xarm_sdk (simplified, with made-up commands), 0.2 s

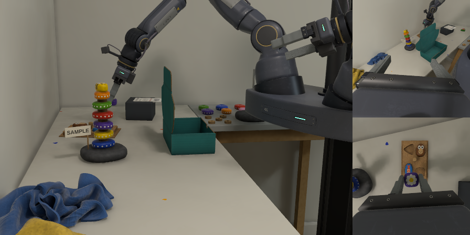R 505 -509 131, 38 -22 -90, -50 -87 0, 40. L 314 114 333, 52 -77 -37, -85 -44 -28, 110. Base. Camera 1097 877 407, -52 -83 -22, -85 53 1
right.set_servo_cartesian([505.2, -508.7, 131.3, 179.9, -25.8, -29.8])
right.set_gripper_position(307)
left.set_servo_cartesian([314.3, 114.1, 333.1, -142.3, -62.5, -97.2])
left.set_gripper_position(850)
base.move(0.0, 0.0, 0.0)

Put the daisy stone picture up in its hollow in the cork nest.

right.set_servo_cartesian([507.9, -542.8, 96.4, 179.9, -26.0, -33.8])
right.set_gripper_position(229)
left.set_servo_cartesian([314.4, 113.7, 332.9, -142.4, -62.5, -97.1])
base.move(0.0, 0.1, 0.0)
